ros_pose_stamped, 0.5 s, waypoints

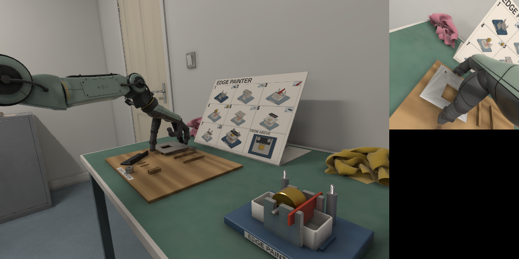R 809 100 32, 0 0 -100, 99 -17 0, 115, tips 20 -13 147, 30 121 151, 8 126 150, -13 48 79. Camera 310 -566 251, 68 70 -20, 71 -70 -7
pose: {position: {x: 0.8087, y: 0.1001, z: 0.0324}, orientation: {x: 0.764, y: 0.645, z: 0.000, w: 0.001}}
gripper: {position: 0.1152}
thumb: {thumb_x: 0.0197, thumb_y: -0.0131, thumb_z: 0.1471}
index: {index_x: 0.0304, index_y: 0.1209, index_z: 0.1505}
middle: {middle_x: 0.0078, middle_y: 0.1258, middle_z: 0.1497}
ring: {ring_x: -0.0133, ring_y: 0.0481, ring_z: 0.0793}

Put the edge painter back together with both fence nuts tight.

pose: {position: {x: 0.8088, y: 0.1002, z: 0.0273}, orientation: {x: 0.764, y: 0.645, z: 0.001, w: 0.001}}
gripper: {position: 0.1104}
thumb: {thumb_x: 0.0197, thumb_y: -0.0042, thumb_z: 0.1480}
index: {index_x: 0.0304, index_y: 0.1212, index_z: 0.1496}
middle: {middle_x: 0.0078, middle_y: 0.1228, middle_z: 0.1497}
ring: {ring_x: -0.0133, ring_y: 0.0482, ring_z: 0.0791}
